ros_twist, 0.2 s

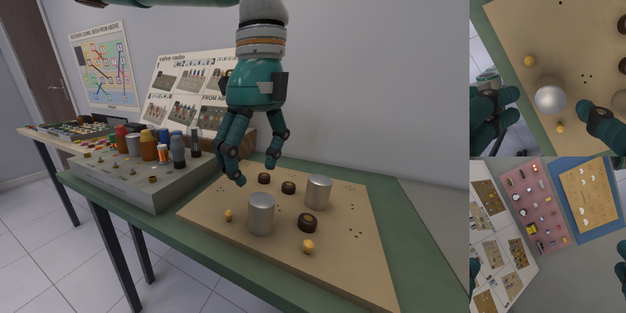R 297 -365 334, 0 1 -100, 0 100 1, 126, tips 0 -75 146, 12 74 147, -12 74 147. L 352 232 114, 0 1 -100, 100 -10 0, 53, tips 0 36 146, 12 -34 146, -12 -35 146. Base. Head 49 23. Camera 169 69 234, 61 69 -39, 75 -66 0

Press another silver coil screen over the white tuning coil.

right_twist: {linear: {x: 0.000, y: 0.000, z: 0.000}, angular: {x: 0.00, y: 0.00, z: 0.00}}
right_gripper: {position: 0.126}
right_thumb: {thumb_x: 0.000, thumb_y: 0.000, thumb_z: 0.000}
right_index: {index_x: 0.000, index_y: 0.000, index_z: 0.000}
right_middle: {middle_x: 0.000, middle_y: 0.000, middle_z: 0.000}
left_twist: {linear: {x: 0.013, y: -0.071, z: -0.082}, angular: {x: 0.00, y: 0.00, z: 0.00}}
left_gripper: {position: 0.053}
left_thumb: {thumb_x: 0.000, thumb_y: 0.000, thumb_z: 0.000}
left_index: {index_x: 0.000, index_y: 0.000, index_z: 0.000}
left_middle: {middle_x: 0.000, middle_y: 0.000, middle_z: 0.000}
cmd_vel: {linear: {x: 0.000, y: 0.000}, angular: {z: 0.00}}
head: {pan: 0.00, tilt: 0.00}
